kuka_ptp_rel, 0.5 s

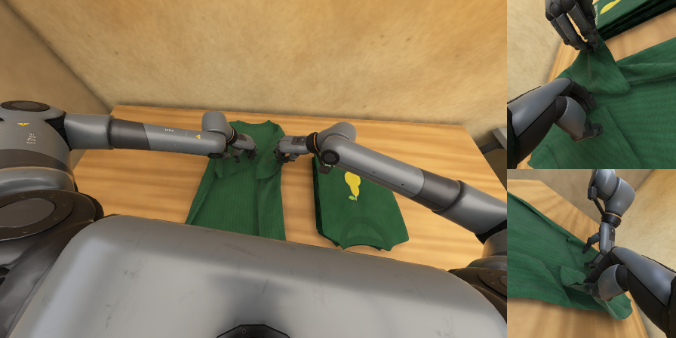R joints 33 61 -57 124 73 -40 -19, 450 -40 103, 3 17 -98, 22 96 18, 0, tips 15 39 124, 24 50 125, 6 50 125, -13 48 121. L joints 54 66 -85 120 53 -38 20, 467 105 51, -8 11 -99, -53 84 14, 35, tips 17 -21 124, 26 -73 125, 6 -73 125, -15 -73 121. Torso joints 707. Base. Head 9 62. Camera 114 10 643, 46 7 -88, 16 -99 0

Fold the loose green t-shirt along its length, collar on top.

R: PTP_REL {A1 0.02, A2 -0.05, A3 -0.02, A4 -0.06, A5 0.00, A6 0.00, A7 -0.02}
L: PTP_REL {A1 0.31, A2 -1.51, A3 -0.85, A4 -1.78, A5 1.08, A6 1.59, A7 -3.53}
L: GRIP(35.6)
